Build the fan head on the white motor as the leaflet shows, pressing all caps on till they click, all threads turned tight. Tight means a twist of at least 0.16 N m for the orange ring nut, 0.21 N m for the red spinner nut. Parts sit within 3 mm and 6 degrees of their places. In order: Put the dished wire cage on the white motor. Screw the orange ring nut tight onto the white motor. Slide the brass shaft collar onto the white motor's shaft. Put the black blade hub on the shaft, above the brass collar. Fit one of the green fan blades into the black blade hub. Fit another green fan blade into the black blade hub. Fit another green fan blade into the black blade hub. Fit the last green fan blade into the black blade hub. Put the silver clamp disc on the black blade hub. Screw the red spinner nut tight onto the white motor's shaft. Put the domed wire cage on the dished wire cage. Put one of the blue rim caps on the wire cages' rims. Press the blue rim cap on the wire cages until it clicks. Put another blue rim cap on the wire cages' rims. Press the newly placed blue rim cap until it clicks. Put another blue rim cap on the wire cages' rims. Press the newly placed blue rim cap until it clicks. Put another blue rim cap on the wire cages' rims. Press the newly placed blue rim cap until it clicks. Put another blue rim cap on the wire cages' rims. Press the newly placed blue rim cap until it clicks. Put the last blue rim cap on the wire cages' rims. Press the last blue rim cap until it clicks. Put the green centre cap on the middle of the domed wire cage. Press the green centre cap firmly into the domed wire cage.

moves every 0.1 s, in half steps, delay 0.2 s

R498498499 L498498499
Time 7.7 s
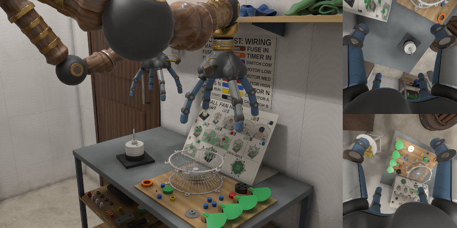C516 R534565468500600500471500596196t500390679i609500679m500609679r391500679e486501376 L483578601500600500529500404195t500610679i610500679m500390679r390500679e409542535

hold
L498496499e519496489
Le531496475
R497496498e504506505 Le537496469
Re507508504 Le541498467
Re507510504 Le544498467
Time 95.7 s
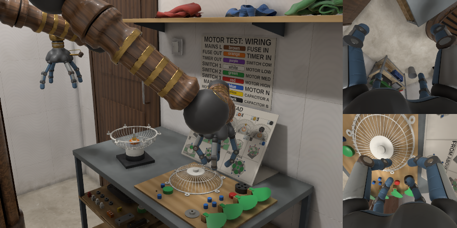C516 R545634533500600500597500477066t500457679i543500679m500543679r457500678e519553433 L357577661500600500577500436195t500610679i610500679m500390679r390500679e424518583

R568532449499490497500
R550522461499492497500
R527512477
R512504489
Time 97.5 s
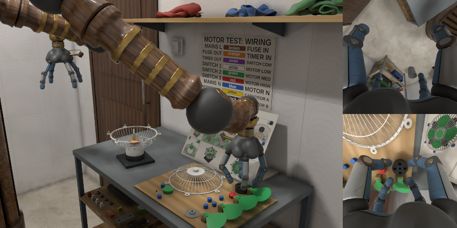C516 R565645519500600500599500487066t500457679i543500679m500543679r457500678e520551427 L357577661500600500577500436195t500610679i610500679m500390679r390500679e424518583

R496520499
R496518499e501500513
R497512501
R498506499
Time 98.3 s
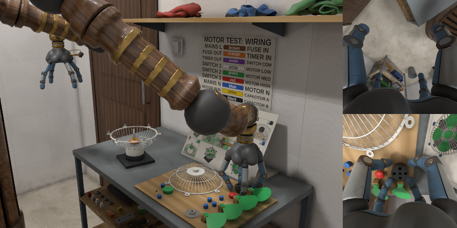C516 R565651519500600500599500487066t500457679i543500679m500543679r457500678e519552429 L357577661500600500577500436195t500610679i610500679m500390679r390500679e424518583

Rt500505500i496500500m500494499r504500500
Ri496500500
Rt500505500i496500500m500495500r504500500
Rt500505500i495500500m500496500r504500500
Rm500496500r504500500
Rt500505500i495500500m500496500r504500500
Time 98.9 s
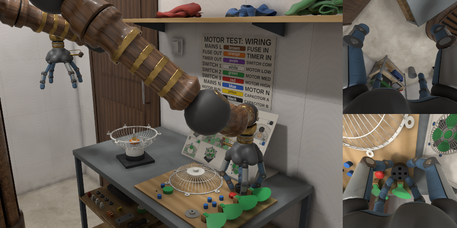C516 R565651519500600500599500487054t500463679i538500679m500537678r461500678e519552429 L357577661500600500577500436195t500610679i610500679m500390679r390500679e424518583

Rt500499500i495500500m500501500r504500500
Rt500499500i495500500m500501500r504500500
Rt500502499i499500499m500499499r500499500
Rt500507497i493500496m500491497r506500497
Rt500512496i486500493m500485494r513500494
Rt500513495i482500492m500481492r518500492
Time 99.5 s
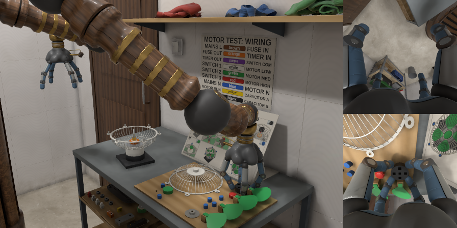C516 R565651519500600500599500487051t500465679i534500679m500536679r465500679e519552429 L357577661500600500577500436195t500610679i610500679m500390679r390500679e424518583

hold
hold
R497494501
R497486501
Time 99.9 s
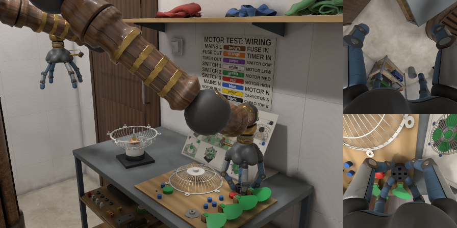C516 R565651519500600500599500487047t500468678i533500678m500533678r466500678e519552429 L357577661500600500577500436195t500610679i610500679m500390679r390500679e424518583

R493470503
R487454506
R471436519
R453420531500502500500e516484506
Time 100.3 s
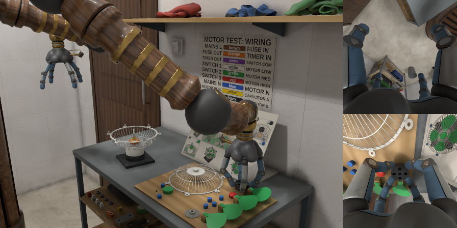C516 R564647520500600500599500487047t500468678i533500678m500533678r466500678e520551428 L357577661500600500577500436195t500610679i610500679m500390679r390500679e424518583

R433410547500504500500e517482514
R415406559499506502500e514486529
R402408567499506502500e513490545
R400414570499504502500e513492557
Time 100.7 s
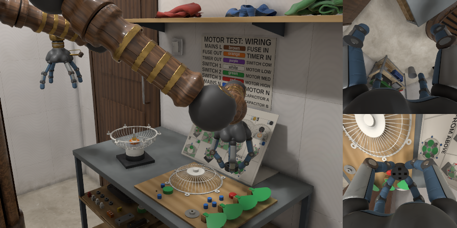C516 R553630527500600501599500485047t500468678i532500678m500533678r466500678e522549427 L357577661500600500577500436195t500610679i610500679m500390679r390500679e424518583

R397430571499504502500e509498566
R397448571499506502500e502502573
R397468571500506500500e496508579
R397482571500504500500e489510582
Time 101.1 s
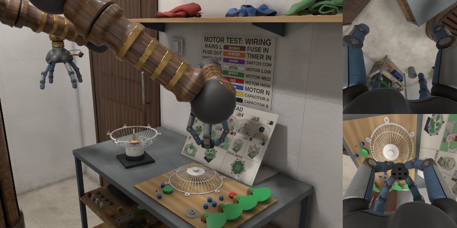C516 R531613542500600500598500481047t500468678i532500678m500533678r466500678e524548436 L357578661500600500577500436195t500610679i610500679m500390679r390500679e424518583

R398494569499504502500e483512583
R398498569500506500500e479512585
R398500569500506500500i484501493r516499493e477512585
R401498569502504501500e474508586
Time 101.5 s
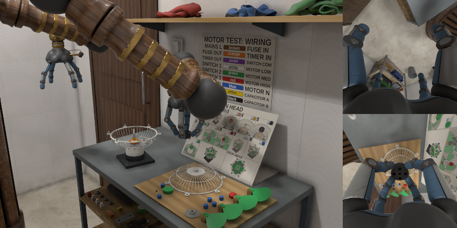C516 R509610557500600499597500476047t500468678i532500678m500533678r466500678e521550452 L357577661500600500577500436195t500610679i610500679m500390679r390500679e424518583

R401498569502504501500e469504585
R400498568502506501500e467502586
R400498568503506499500e461500587
R402500567503504499500e460498586
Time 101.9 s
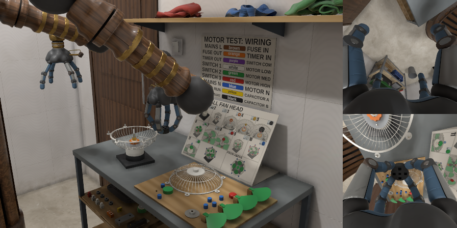C516 R487610573500600499596500472047t500468678i532500678m500533678r466500678e515552470 L357577661500600500577500436195t500610679i610500679m500390679r390500679e424518583

R405502564502504501500e457496582
R412502559502504501500e456494577
R429504549503504499500e462494561
R448506535e468496544
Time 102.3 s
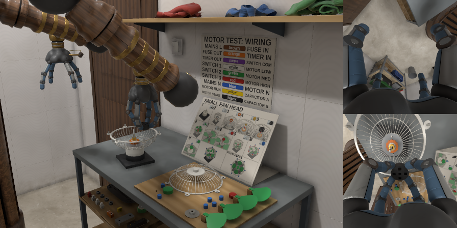C516 R466610587500600499595500469047t500468678i532500678m500533678r466500678e506551489 L357578661500600500577500436195t500610679i610500679m500390679r390500679e424518583

R469506518e481498526
R486502507t500512494i485500494r516500493
R494500501
hold
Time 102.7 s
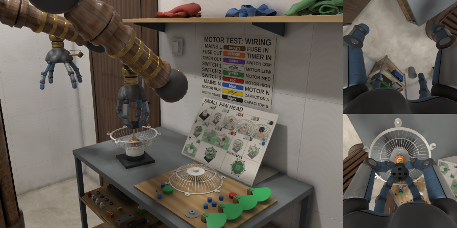C516 R456612594500600499594499467046t500468678i532500678m500533678r466500678e499550499 L357578661500600500577500436195t500610679i610500679m500390679r390500679e424518583

R501498498502502501500
hold
hold
R502500497
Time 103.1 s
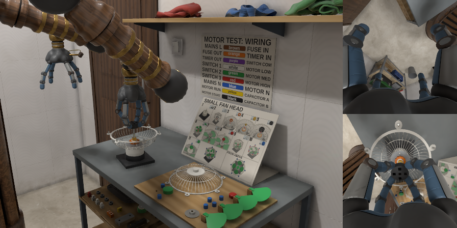C516 R455612595500600500594500466046t500468678i533500678m500533678r466501678e498550500 L357578661500600500577500436195t500610679i610500679m500390679r390500679e424518583

R503502495
R503502495
R502502497
R501504496
R499504497
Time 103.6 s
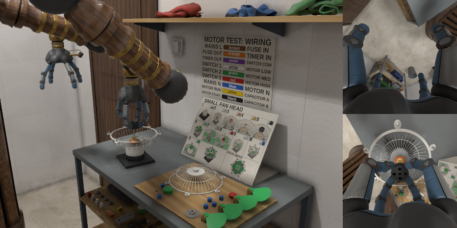C516 R456613594500600500594500466046t500468678i533500678m500533678r466501678e498551499 L357578661500600500577500436195t500610679i610500679m500390679r390500679e424518583

R499502497
R499504497
R501506496
R501508496
